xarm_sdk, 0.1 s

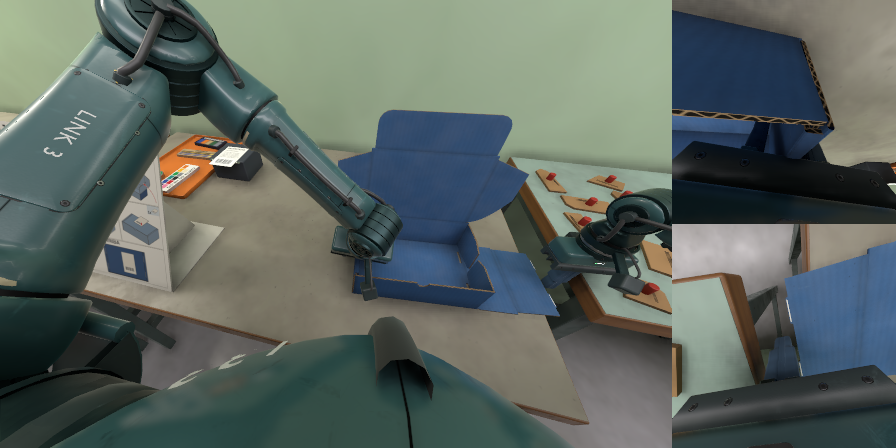R 445 -387 7, 1 -1 -100, -8 100 -1, 0. L 421 40 21, 44 16 -89, -7 99 14, 34. Base. Head 12 46. Camera 106 17 442, 68 14 -72, 21 -98 0
right.set_servo_cartesian([445.2, -386.7, 6.8, -179.6, 0.4, -175.2])
right.set_gripper_position(0)
left.set_servo_cartesian([420.6, 39.9, 21.3, 170.9, 26.1, 179.8])
left.set_gripper_position(265)
base.move(0.0, 0.0, 0.0)
head.move(12.0, 46.1)

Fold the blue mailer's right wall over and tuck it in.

right.set_servo_cartesian([445.9, -380.4, 6.8, -179.6, 0.3, -175.3])
left.set_servo_cartesian([423.0, 40.9, 10.0, 169.9, 27.3, 179.8])
